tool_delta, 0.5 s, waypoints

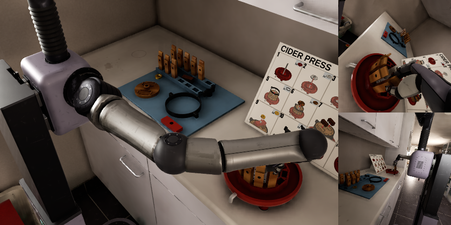R 230 743 665, -3 100 1, -20 -1 98, 10, tips 12 28 104, 20 51 105, 6 50 105, -8 36 47. Base. Camera 868, -4 63 78, 100 7 0

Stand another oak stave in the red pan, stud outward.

R502499518500497500490t501506499i500498500m499496499r500500500 B500500500
